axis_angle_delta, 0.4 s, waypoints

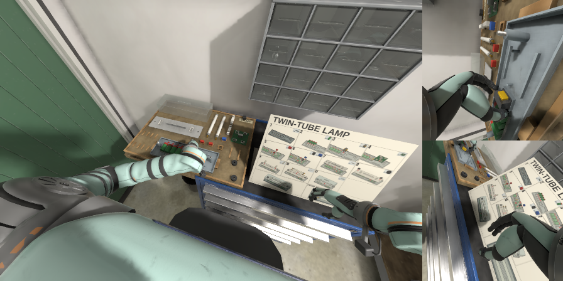R 281 -281 1060, 0 0 -100, 82 57 0, 37, tips 13 15 104, 20 64 106, 5 64 105. L 364 239 1024, 5 60 -80, -100 5 -3, 45, tips 12 -11 104, 21 -68 106, 5 -68 105. Base. Head 18 52. Camera 64 22 1560, 58 19 -79, 31 -95 0

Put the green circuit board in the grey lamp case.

right position: 0.0 0.0 0.0; rotation: -0.06 -0.59 -0.81 0.8; thumb: 0.0 0.0 0.0; index: 0.0 0.0 0.0; middle: 0.0 0.1 0.0
left position: 3.6 -4.0 2.1; rotation: -0.98 0.19 0.00 10.6; gripper: 4.6; thumb: 0.0 0.0 0.0; index: 0.0 0.0 0.0; middle: 0.0 0.0 0.0
base: 0.0 0.0 0.0
head: -0.1 0.0
